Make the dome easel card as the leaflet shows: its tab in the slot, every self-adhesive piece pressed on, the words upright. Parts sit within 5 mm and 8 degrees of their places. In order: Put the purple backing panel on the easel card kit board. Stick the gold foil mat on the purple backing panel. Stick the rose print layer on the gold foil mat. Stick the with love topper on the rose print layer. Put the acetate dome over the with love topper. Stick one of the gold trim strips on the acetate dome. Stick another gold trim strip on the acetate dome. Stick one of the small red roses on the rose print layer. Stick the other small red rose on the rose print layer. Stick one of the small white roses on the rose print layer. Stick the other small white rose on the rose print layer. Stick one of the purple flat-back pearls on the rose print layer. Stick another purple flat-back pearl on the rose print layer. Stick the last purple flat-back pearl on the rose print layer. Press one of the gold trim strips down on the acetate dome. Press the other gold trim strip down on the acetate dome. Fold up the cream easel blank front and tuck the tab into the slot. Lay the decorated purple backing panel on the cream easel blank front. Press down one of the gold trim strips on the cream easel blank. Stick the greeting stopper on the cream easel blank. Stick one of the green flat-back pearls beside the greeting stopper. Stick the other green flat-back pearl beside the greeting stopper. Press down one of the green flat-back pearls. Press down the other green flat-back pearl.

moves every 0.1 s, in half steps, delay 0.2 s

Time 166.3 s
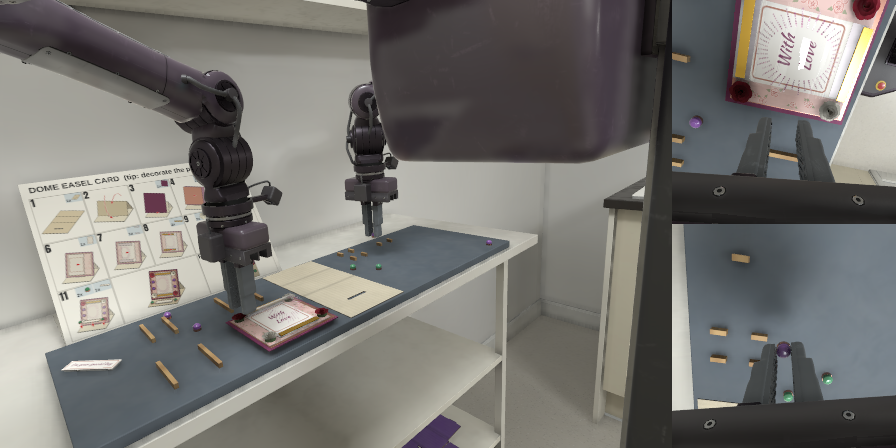C513 R512562467500600501581500441012e578456461 L455562388500600500578500438021e422465328

R441500393498506500500 L395498564500462500500
R441500393498506502500 L399498562502462500500
R443500394500508500500 L413500553502466502500
R440498395500508500500 L430498540502474502500
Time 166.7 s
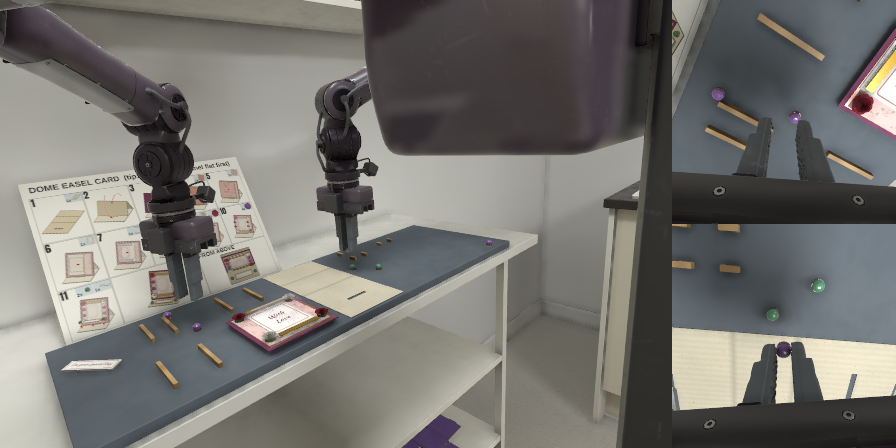C513 R497562444500600500577500436012e564458459 L430562403501600500593499464021e424464334

R438498395500508500500e412514461 L463498521502486502500
R439498393500506502500e414512453 L491498504
R440498395500506502500e413516447
R442498396500508500500e415520437 L504496499500500500500
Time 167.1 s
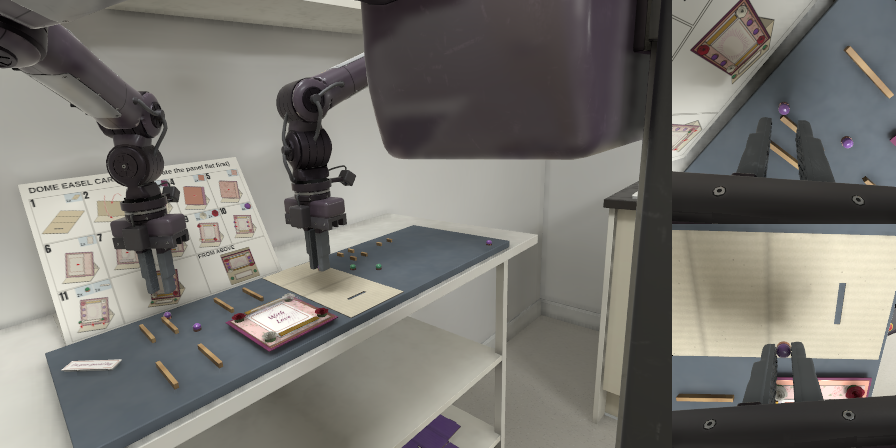C513 R483562421500600500573500432012e546462452 L417562411500600500598500480021e427466341

R440498395500508500500e416502425 L504498499e505496513
R442498398500508500500e422494416
R449498414500506502500e438500426
R464502429500504502500
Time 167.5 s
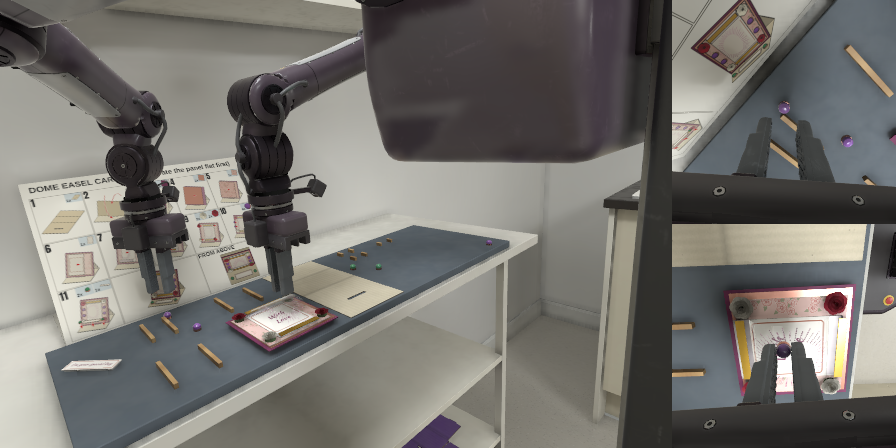C513 R469562397500600500569500428012e527464438 L417562410500600500598500480021e427466341

R482498461
hold
R503498503
hold
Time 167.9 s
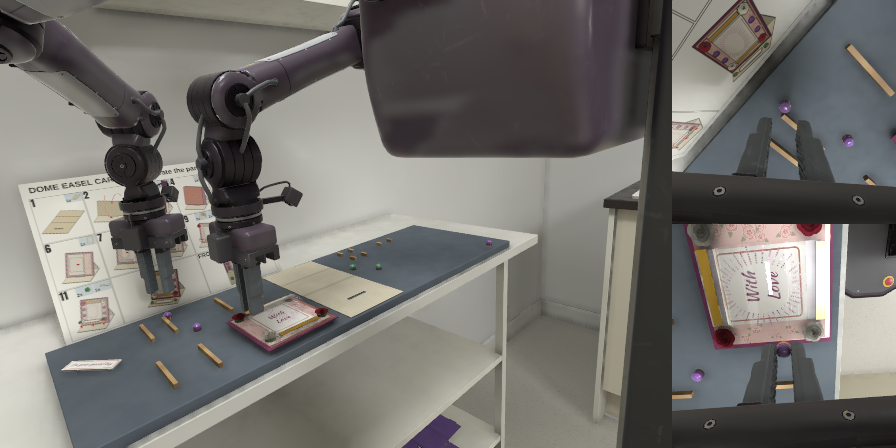C513 R462562384500600501567500426012e517464425 L417562410500600500598500480021e427465342

hold
hold
hold
R504498501
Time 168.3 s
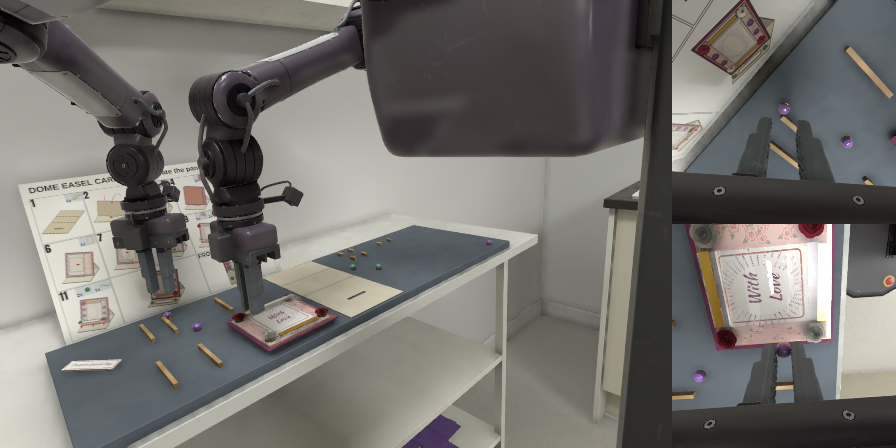C513 R462562385500600500567500426012e517464425 L417562410500600500598500480021e427465342

R505498503 L504498499
hold
hold
hold
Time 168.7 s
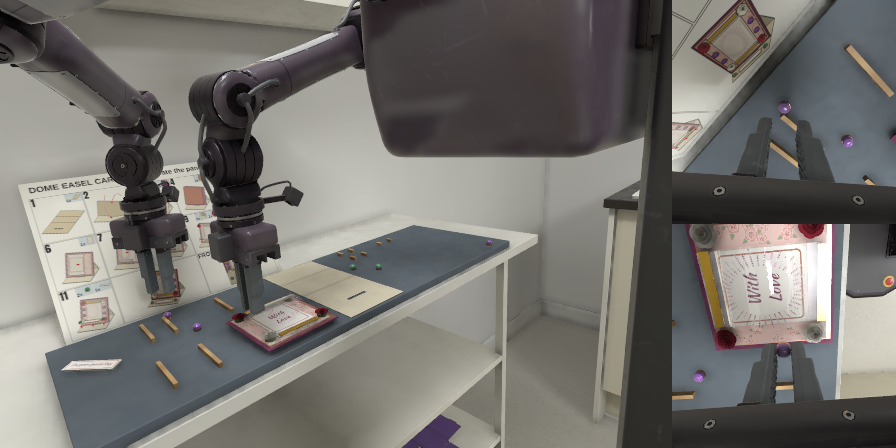C513 R462562385500600500567500426012e517464426 L417562410500600500598500480021e427465342

R505516497 L502520498
R505532497 L502540498
R504538499 L504548501
R504534499 L503544503
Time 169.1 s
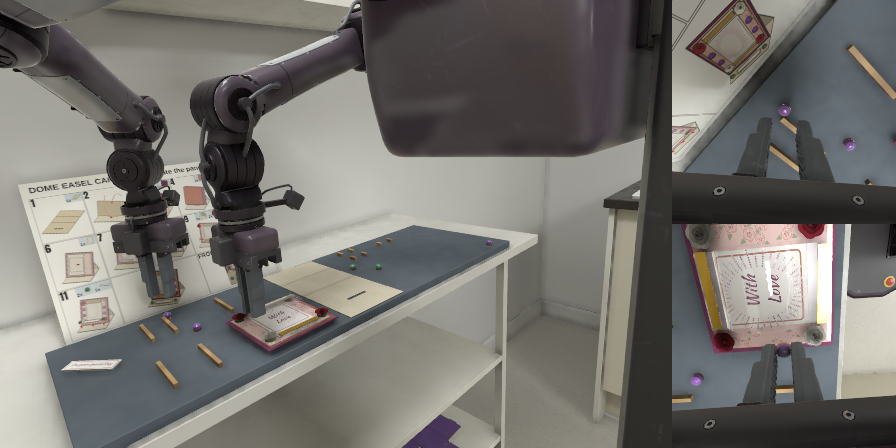C513 R463565385500600500567500426012e517465425 L417565410500600500598500480021e427466342

R504526499 L504528501
R504516499 L502510498
R504508501 L502502498
hold
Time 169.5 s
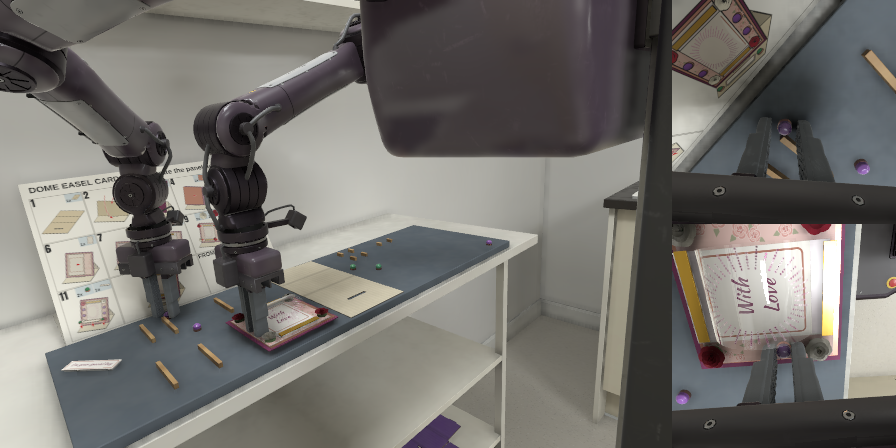C513 R463571385500600500567500426012e517470424 L417573411500600500598500480021e428471344

hold
L502498500500500500488
hold
hold
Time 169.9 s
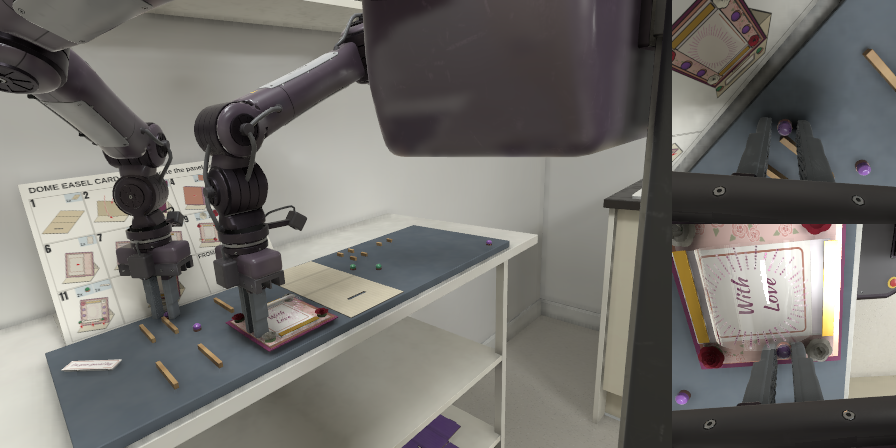C513 R463571385500600500567500426012e517470424 L417574410500600500598500480021e429471344

hold
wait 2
R504504501500502500506
R504502501
R504500501
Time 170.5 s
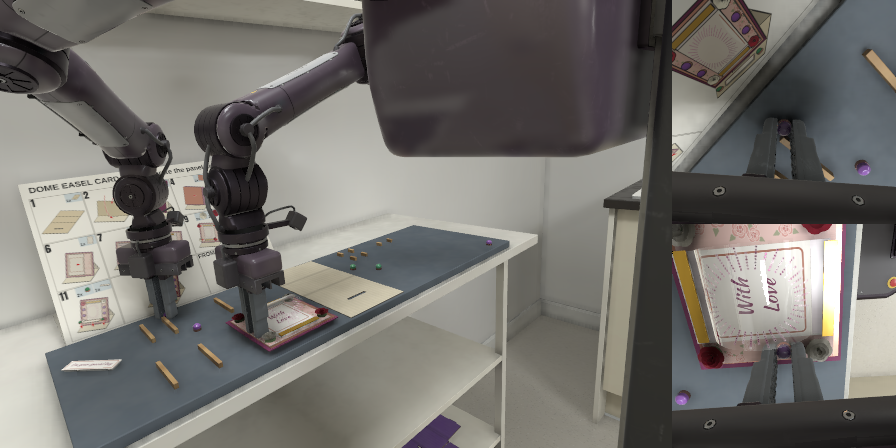C513 R463571385500600500567500426012e517470424 L417574410500600500598500480011e429471344

hold
R502498498 L504498499
hold
hold
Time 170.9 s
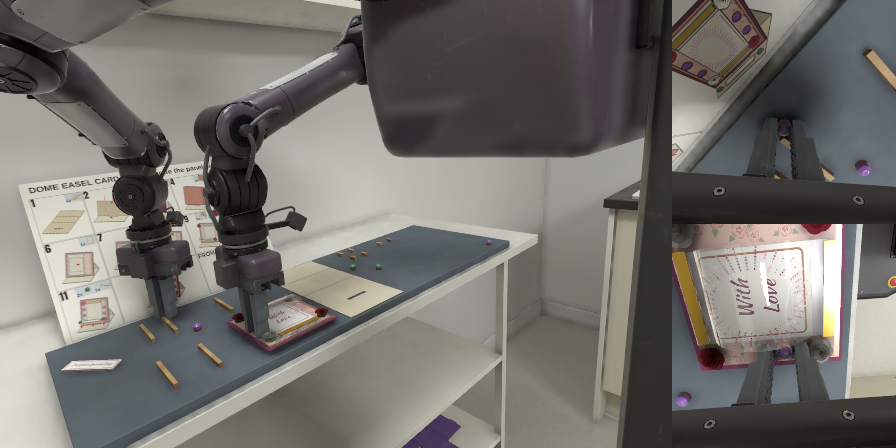C513 R463572385500600500567500425018e517470424 L417574410500600500598500480011e428471344

hold
R504498501
hold
R506498501 L506498501
R506498501
hold
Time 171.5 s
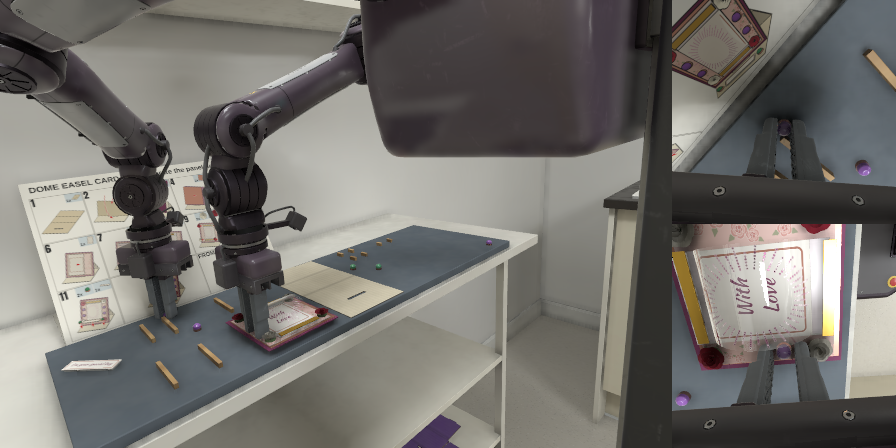C513 R462572385500600500567500425018e517470424 L417574410500600500598500480011e428471344

hold
hold
R502468498
R506442501500500500503 L502492498
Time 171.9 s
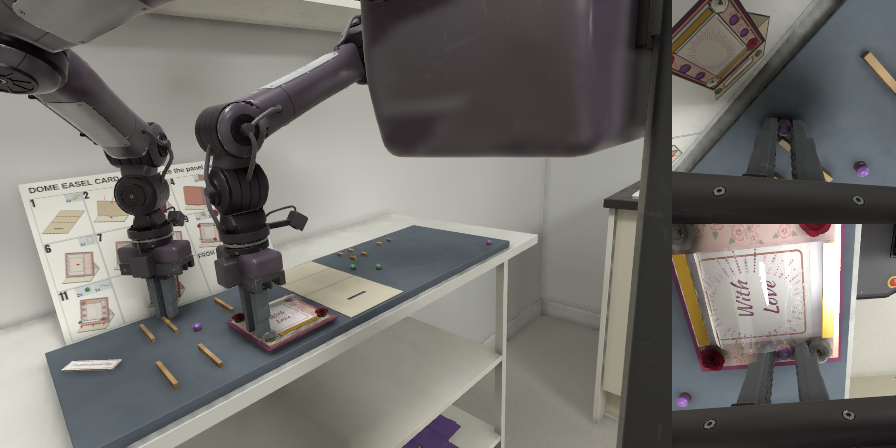C513 R463571385500600500567500425018e517470424 L418574411500600500598500480011e429471345

R523452515 L505470497
R546476532 L511446496500504500500
R571490552 L540444484500516500500
R590496566e566486575 L575456467500530502500
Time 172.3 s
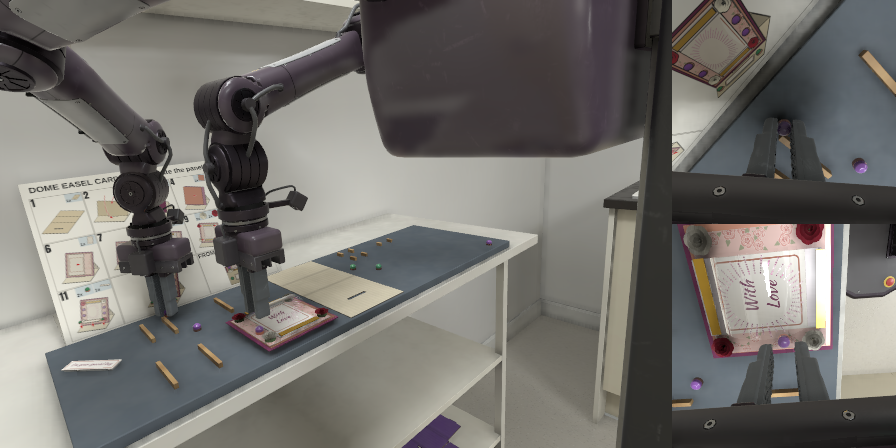C513 R465563386500600500566500425018e519466428 L418571411500600500598500480011e428470344

R597498572e578484576 L595474455500542502500
R597498572e585486571 L607490449498548500500
R599500572e595490565 L612500446498548500500
R595498573e597488553 L609500449500546500500
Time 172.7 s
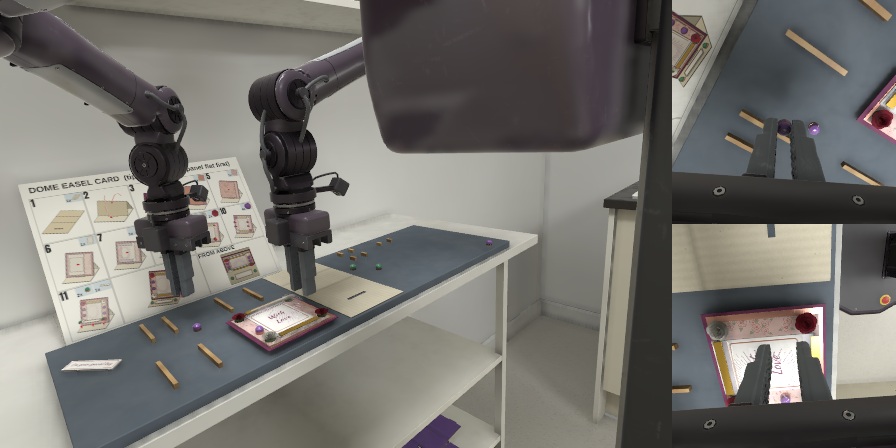C513 R482562400499600500566501425021e533462444 L431562405499600501591501459011e425464336

R595500571e603488546 L593500456500540498500
R597500572e609490537 L571500466498530498500
R597500572e617486529 L538498484498516500500
R597500572e619490517 L513500495500506500500
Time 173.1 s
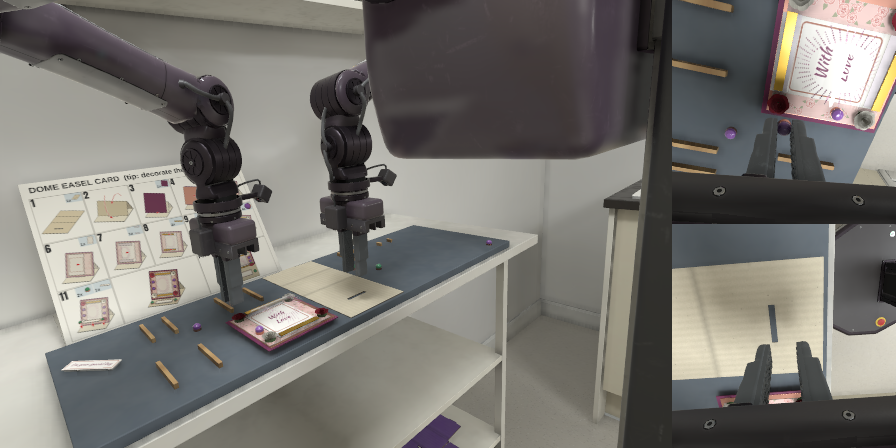C513 R504562416500600500567500425021e556460457 L454562393500600500572501431011e423465332

R595500573e623490508 Le499496504
R595500571500502500500e622492495
R596498569e628510482
R597500572e627522470
